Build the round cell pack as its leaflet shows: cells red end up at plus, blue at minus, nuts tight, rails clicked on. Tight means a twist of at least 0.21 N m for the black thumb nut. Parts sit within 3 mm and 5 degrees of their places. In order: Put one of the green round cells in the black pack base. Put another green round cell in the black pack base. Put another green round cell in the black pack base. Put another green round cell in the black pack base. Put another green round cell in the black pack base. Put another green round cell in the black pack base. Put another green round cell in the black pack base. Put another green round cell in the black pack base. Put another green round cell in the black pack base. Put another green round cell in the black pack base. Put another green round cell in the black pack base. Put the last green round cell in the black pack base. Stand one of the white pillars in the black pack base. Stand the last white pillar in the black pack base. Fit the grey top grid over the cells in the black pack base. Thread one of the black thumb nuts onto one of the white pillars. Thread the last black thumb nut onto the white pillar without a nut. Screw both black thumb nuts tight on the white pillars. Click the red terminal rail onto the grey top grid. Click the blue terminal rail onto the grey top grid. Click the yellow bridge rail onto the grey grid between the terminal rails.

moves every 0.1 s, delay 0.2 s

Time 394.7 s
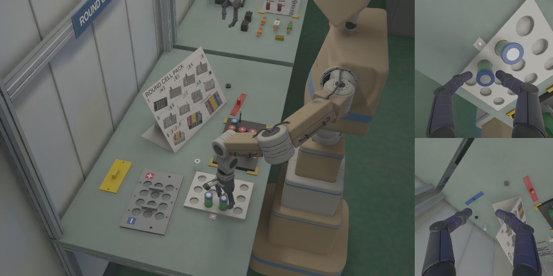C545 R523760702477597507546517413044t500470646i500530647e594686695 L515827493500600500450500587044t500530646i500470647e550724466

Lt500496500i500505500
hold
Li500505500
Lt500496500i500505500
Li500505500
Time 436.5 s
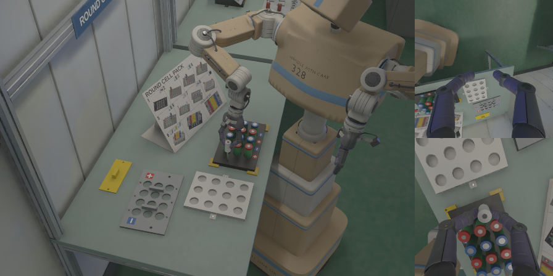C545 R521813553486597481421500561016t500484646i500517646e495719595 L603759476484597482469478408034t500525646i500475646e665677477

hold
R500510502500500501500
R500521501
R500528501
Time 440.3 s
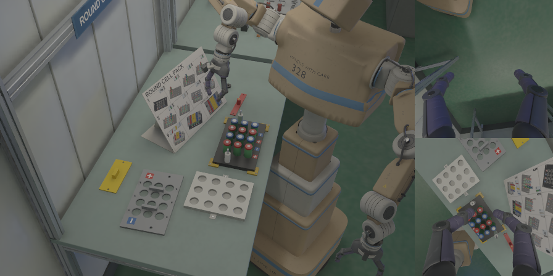C545 R506759565483597482440505580035t500474646i500525646e500677627 L622823423500600500589500455116t500566646i500434646e649726464

hold
B500501496
B501502490
B502503482
B503505474
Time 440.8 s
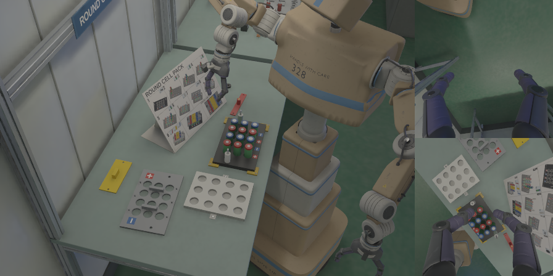C545 R506759566483597482441505581035t500474646i500525646e500677628 L620823422500600500589500453116t500566646i500434646e648726463

B503506467
B504507459
B505509452
B505510446
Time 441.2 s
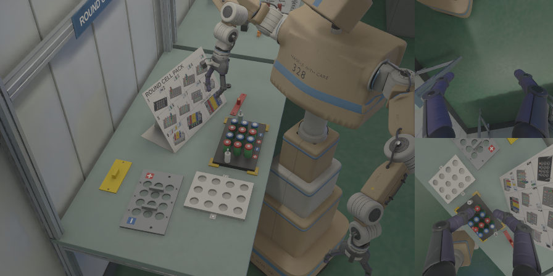C545 R505759574481597484449505586035t500474646i500525646e506677637 L605823420500600500584500445116t500566646i500434646e636726458

R501499501 B506511439
B507511435
B507512430
B507513426
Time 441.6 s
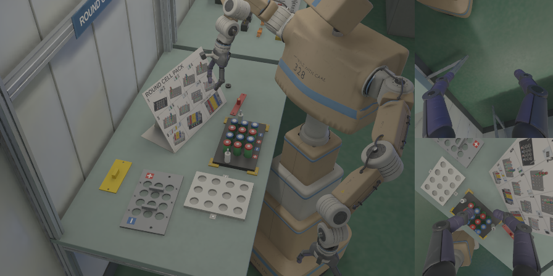C545 R506759587479597486463505593035t500474646i500525646e518677650 L581823419500600500574500433116t500566646i500434646e614726451

B508514424
B509514420
B508514420
B508515419
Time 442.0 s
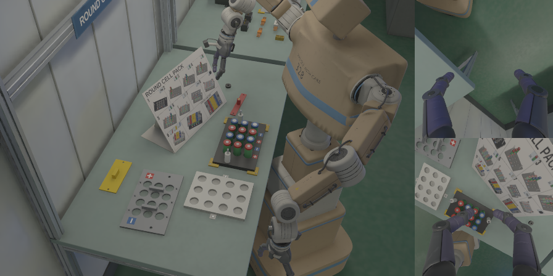C545 R511759607476597492488505599035t500474646i500525646e537677664 L540823425500600500554500416116t500566646i500434646e584726448

B509515417
B509515416
B509514419
B509514420
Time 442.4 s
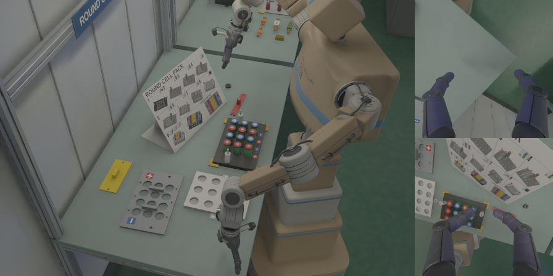C545 R520759623475597498510505599035t500474646i500525646e560677674 L509823439500600500535500406116t500566646i500434646e552726453

B508513423
B507513425
B507513431
B507512434
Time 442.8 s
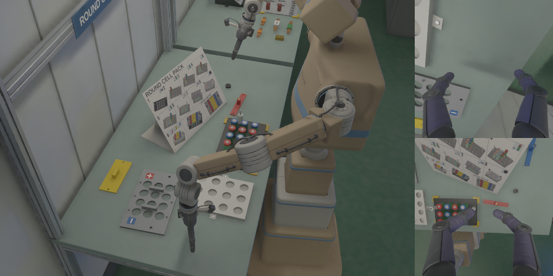C545 R533759638475597504533505594035t500474646i500525646e584677677 L478823462500600500511500401116t500566646i500434646e524726464

B506511439
B505510445
B505508452
B504507458
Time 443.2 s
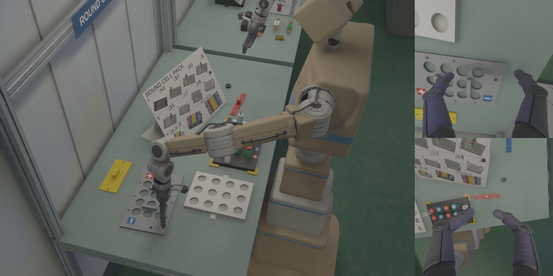C545 R545759647477597508551505586035t500474646i500525646e603677676 L458823485500600500492500400116t500566646i500434646e504726478

B503506465
B503505473
B502504481
B501503488
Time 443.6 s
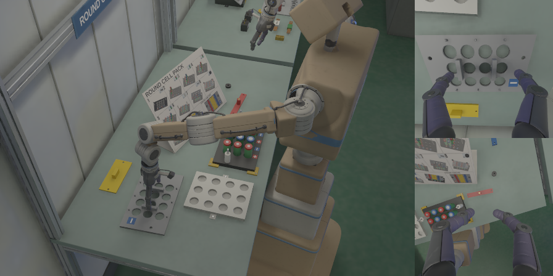C545 R555759652478597511561505579035t500474646i500525646e613677674 L447823502500600500479500402116t500566646i500434646e494726487

hold
hold
hold
L503499500
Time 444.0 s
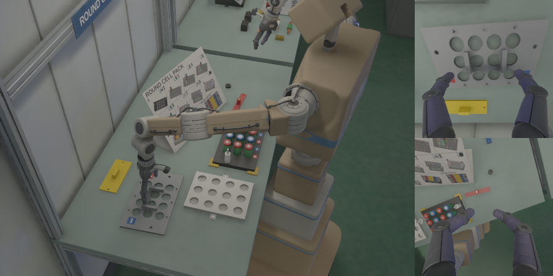C545 R557759652478597512563505577035t500474646i500525646e615677673 L446823505500600500477500403116t500566646i500434646e492726489

L506504496500499500500
L508511493500498500500
L507520494
L504525498
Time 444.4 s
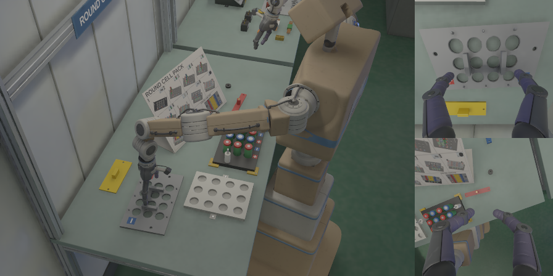C545 R556759652478597512563505577035t500474646i500525646e615677673 L447827503500600500479500402116t500566646i500434646e493728487

L501521501
L501515501
L502507500
hold
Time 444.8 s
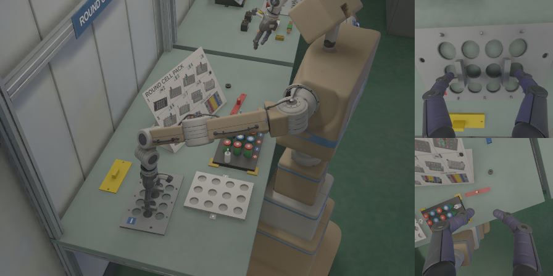C545 R556759652478597512563505577035t500474646i500525646e615677673 L448836503501600500479500402116t500566646i500434646e494735491

hold
Lt500495500i500505500
hold
Li500505500
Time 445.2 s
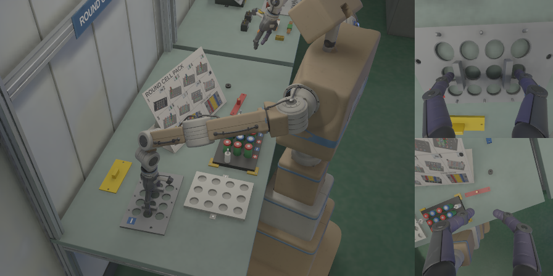C545 R556759652478597512563505577035t500474646i500525646e615677673 L448836503500600500479500402111t500564646i500437647e494736491

Lt500498500i500505500
Lt500498500i500505500
Li500501500
Lt500497499
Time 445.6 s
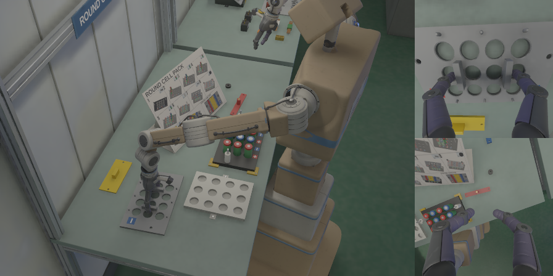C545 R556759652478597512563505577035t500474646i500525646e615677673 L448836503500600500479500402104t500561646i500441646e494736491

Lt500497500
Lt500499500i500502500
Lt500489501i500522501
Lt500474500i500542497
Lt500463498i500556491
L502496499i500554491
L502485499t500462496i500555489
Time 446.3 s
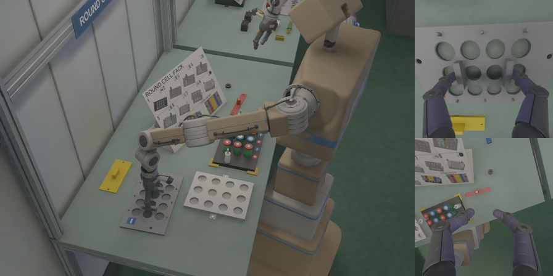C545 R556759652478597512563505577035t500474646i500525646e615677673 L448836503500600500479500402098t500558646i500444647e494736491

L503470500500501500500
L506452504501504500500
L511440508500509500500
L520441515500518500500
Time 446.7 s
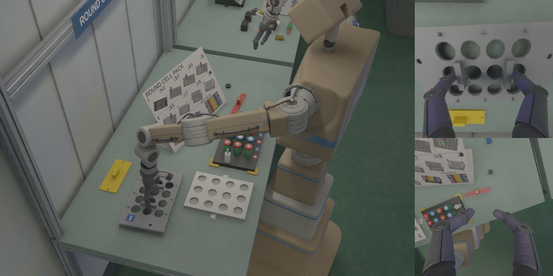C545 R556759652478597512563505577035t500474646i500525646e615677673 L448825504500600500476500403097t500557646i500444647e493727485

L528450522500526500500e503464488
L533464527500531499500e503472496
L535477529500534499500e501482506
L536488529499535499500e500488508
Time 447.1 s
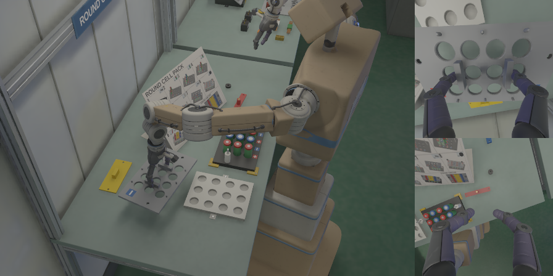C545 R557759652478597512563505577035t500474646i500525646e615677673 L460804514499600500438499421097t500557646i500444647e494712478

L535494529500534499500
L535497529500534499500
L535497530500535500500
L536497529500535499500
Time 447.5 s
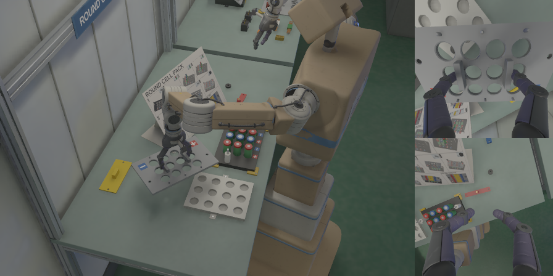C545 R556759652478597512563505577035t500474646i500525646e615677673 L475802526499600499407499463097t500557646i500444647e494708482

L536497528500534499500
L535497528500533499500e500493528
L534498528500533500500
L535498529500534500500
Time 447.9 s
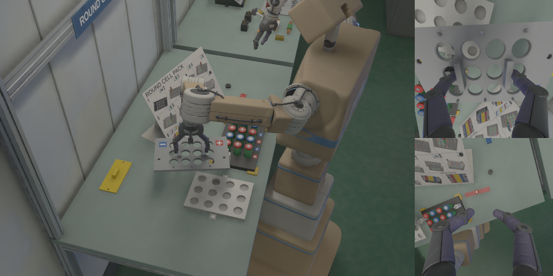C545 R556759652478597512563505577035t500474646i500525646e615677673 L488802537499600499400499507097t500557646i500444647e493705491

L535498529501534499500
L535497528500534499500
L535497528500535500500
L534498528500534500500
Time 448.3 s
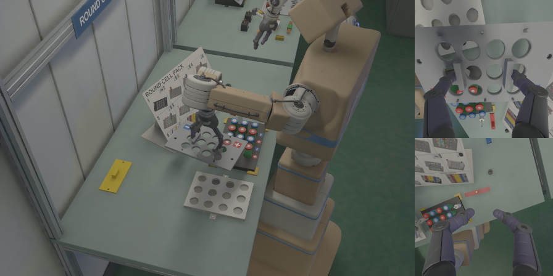C545 R557759652478597512563505577035t500474646i500525646e615677673 L503802550499600500417500556097t500557646i500444647e495704506

L533498527500533500500e512496536
L534497528501533499500e516495537
L535497528501534499500
L534498527500534500500
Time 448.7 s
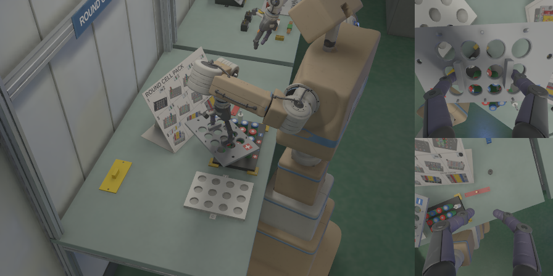C545 R557759652478597512563505577035t500474646i500525646e615677673 L517803563499600500456500590097t500557646i500444647e500702522

L534499528500534500500
L533503527501533500500
L531509524501530500500
L521516515501520500500
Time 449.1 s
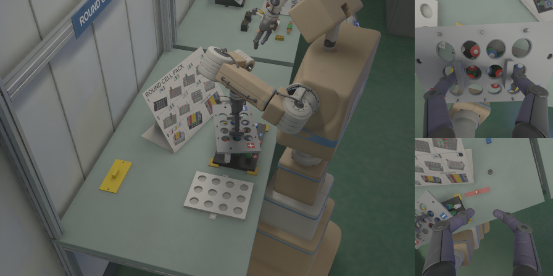C545 R557759652478597512563505577035t500474646i500525646e615677673 L532804576499600500507500600097t500557646i500444647e509703537

L510520506501509500500
L502513500500503500500
hold
hold
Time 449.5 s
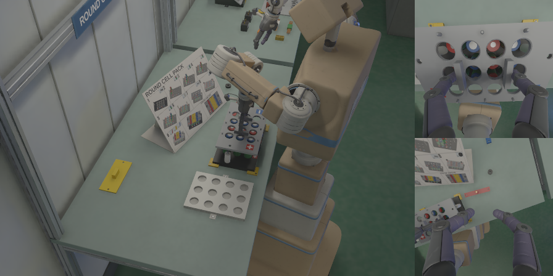C545 R557759652478597512563505577035t500474646i500525646e615677673 L537811580499600500526500596097t500557646i500444647e514708544

L501497499501500500500
hold
L500498499
L498500499
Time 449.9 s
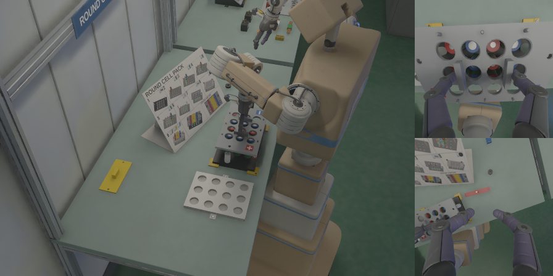C545 R557759652478597512563505577035t500474646i500525646e615677673 L537811580499600500526500596097t500557646i500444647e514708544

L497501499500500499500
L497502499500500498500
L497502498
L498502498
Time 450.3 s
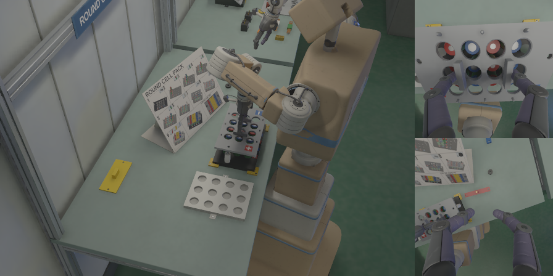C545 R557759652478597512563505577035t500474646i500525646e615677673 L536813581501600500526500596097t500557646i500444647e513709544

L500503499
L501503499
L501503499
L501503499
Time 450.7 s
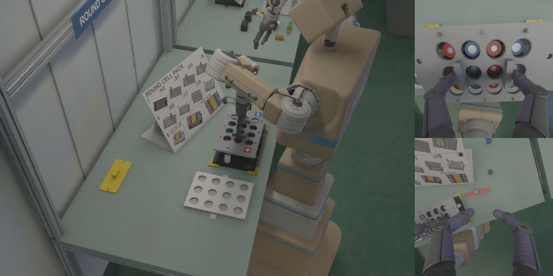C545 R557759652478597512563505577035t500474646i500525646e615677673 L536815581501600500526500596097t500557646i500444647e513711544

L501503498
L501503498
L500503499
L500503499
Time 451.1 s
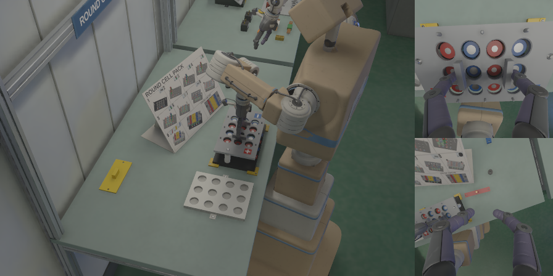C545 R557759652478597512563505577035t500474646i500525646e615677673 L536818581501600500526500596097t500557646i500444647e513713544

L500504499
L501504499
L501502498
L500500498
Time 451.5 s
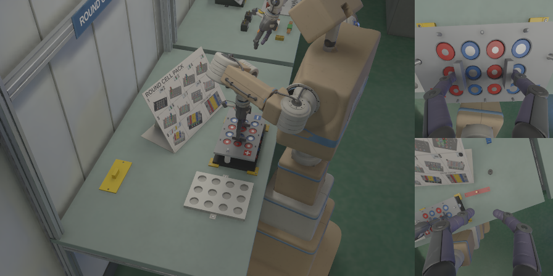C545 R557759652478597512563505577035t500474646i500525646e615677673 L536820581501600500526500596097t500557646i500444647e513715545

hold
hold
L500500499t500477500i500534498
L500499499t500496501i500506501
L500493499t500502500i500498500
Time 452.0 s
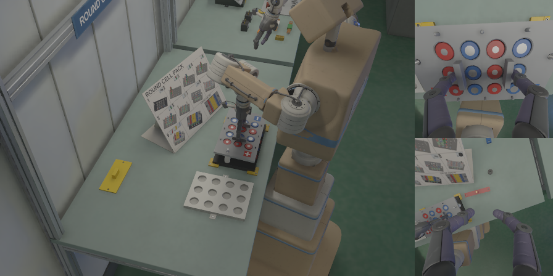C545 R557759652478597512563505577035t500474646i500525646e615677673 L536820581501600500526500596098t500557646i500444647e513715545

L497485498t500504500i500497500
L488472495501500501500t500508499i500493500
L478462491501500502500t500509499i500491500
L467458486502500503500t500505500i500495500
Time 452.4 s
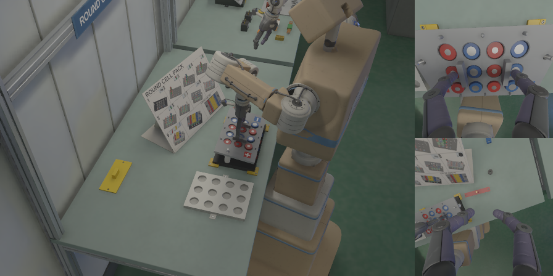C545 R557759653478597512563505577035t500474646i500525646e615677673 L533814580500600501526499596106t500562646i500440647e512710542

L459459482502500504500t500501500
L458458478502500505500
L461457474502500505500t500499500
L465457470502500505500
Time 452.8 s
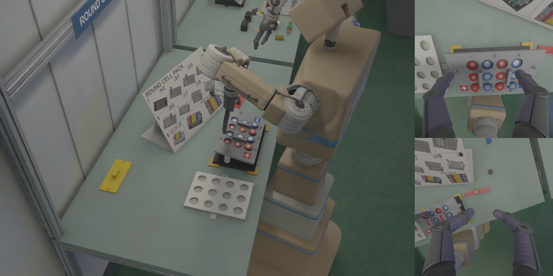C545 R557759652478597512563505577035t500474646i500525646e615677673 L514793572493600505526497596116t500567646i500435647e505696527

L469458466502500505500
L472457461502500505500
L476458458502500505500
L479459456502500505500
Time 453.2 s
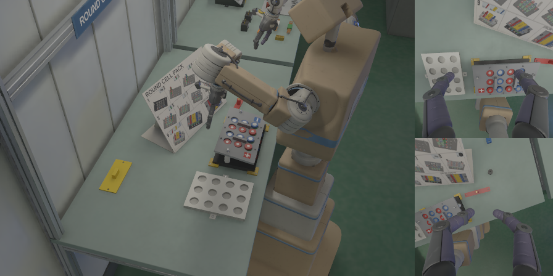C545 R557759652478597512563505577035t500474646i500525646e615677673 L502777559487599509527495596116t500567646i500435647e503683505

L483462456501500505500
L488470464501500504500e512489459
L493479475
L497490488
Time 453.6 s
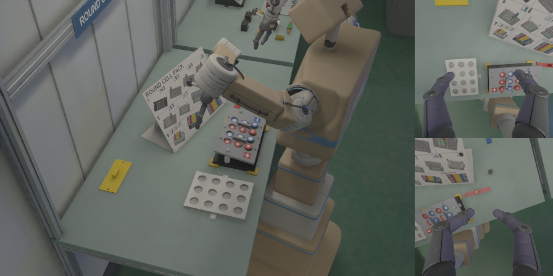C545 R557759652478597512563505577035t500474646i500525646e615677673 L494762542480597513528493596116t500567646i500435647e507677481

hold
hold
hold
L502498499500500501500
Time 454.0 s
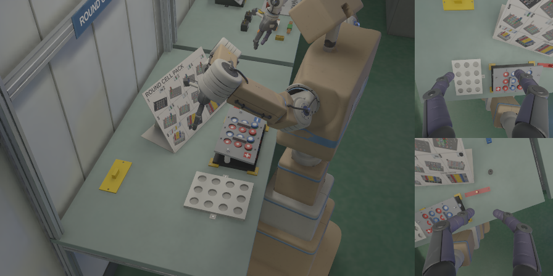C545 R556759652478597512563505577035t500474646i500525646e615677673 L493759539480597512527494596116t500567646i500435647e509676478

hold
B500499501
B499498506
B498495514
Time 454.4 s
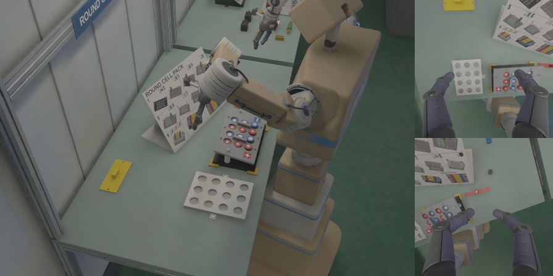C545 R556759652478597512563505578035t500474646i500525646e615677673 L493759538479597512527494596116t500567646i500435647e509676478

B497492522
B495490529
B494487537
B494484543
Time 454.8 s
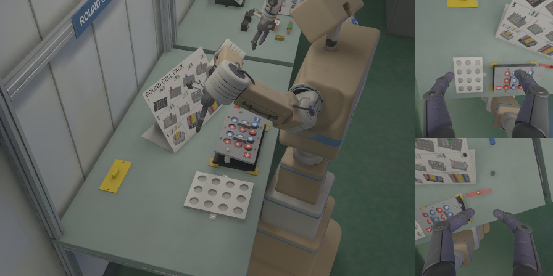C545 R553759651477597510558505581035t500474646i500525646e610677676 L497759534478597511521494598116t500567646i500435647e517676475

B493482551
B492480557
L501499500 B491477563
B491475568
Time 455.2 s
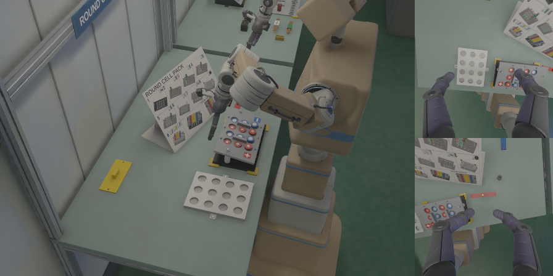C545 R544759647476597506543505590035t500474646i500525646e598677681 L509759522477597507504494600116t500567646i500435647e535676468

B490475571
B490473575
B490472577
B489471581
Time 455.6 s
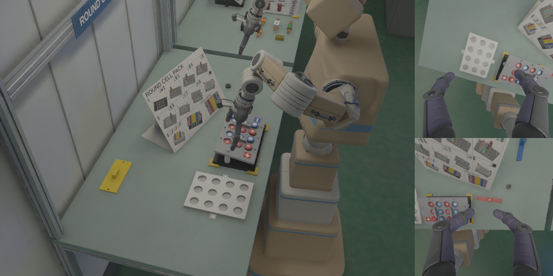C545 R535759641475597502525505597035t500474646i500525646e579677685 L524759512476597502485494599116t500567646i500435647e563676463

B489471582
B489470582
B489469584
B489470582
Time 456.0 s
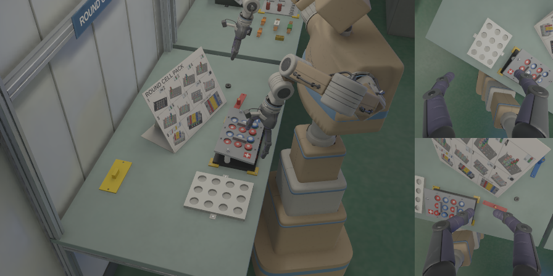C545 R524759629476597495497505600035t500474646i500525646e557677684 L550759502476597496458494591116t500567646i500435647e596676466

B489471580
B489471580
B490473576
B490473574
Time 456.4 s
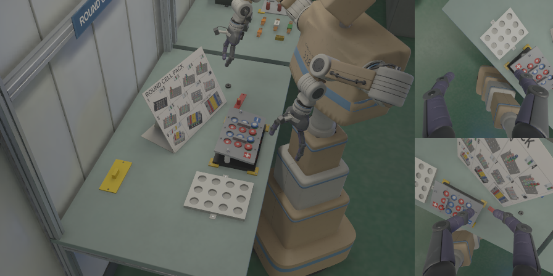C545 R517759617478597489473505596035t500474646i500525646e536677678 L573759500478597490437494578116t500567646i500435647e628676476

B490475569
B491476566
B492478560
B492481554
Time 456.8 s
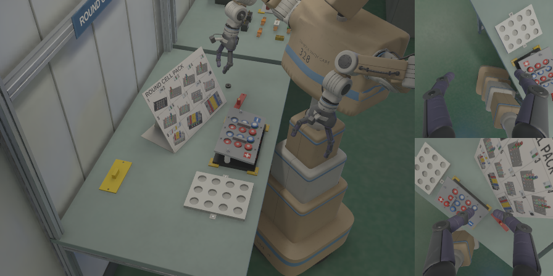C545 R514759606481597485454505589035t500474646i500525646e519677669 L593759503480597485423494563116t500567646i500435647e652676491

B493483547
B494485541
B495488534
B496490528
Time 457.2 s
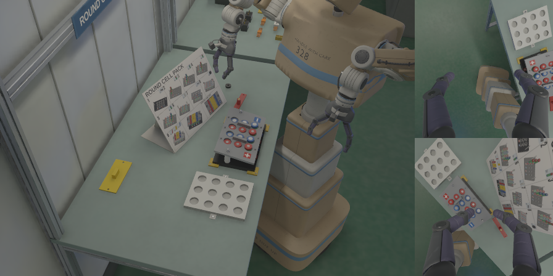C545 R513759599483597482443505582035t500474646i500525646e509677661 L604759506482597483416494553116t500567646i500435647e666676504

B497493520
B498496512
hold
hold
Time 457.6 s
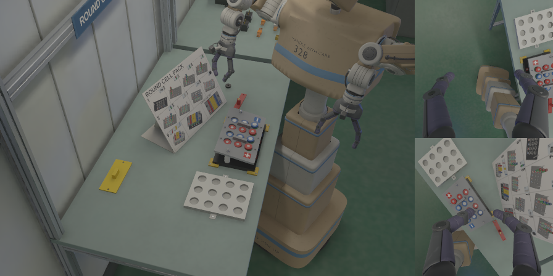C545 R513759595484597481438505578035t500474646i500525646e505677657 L610759509484597482412494547116t500567646i500435647e672676511

R500499502t500498500i500502500
R490499508499502502500t500497500i500503500
R478499516498503504500
R465499525496505507500e494509531
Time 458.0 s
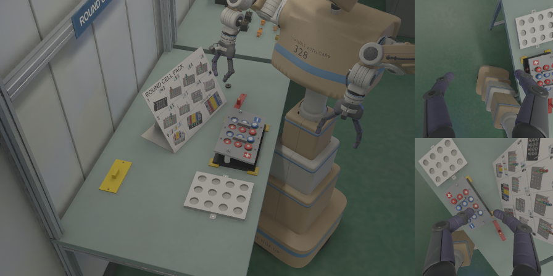C545 R511759596483597481439504579037t500472646i500526646e505678658 L610759509484597482412494548116t500567646i500435647e672676511

R455500532496507509500e497509538
R451500534496508510500e497514540
R450500535496508510500e496522539
R450499535496508511500e496527537
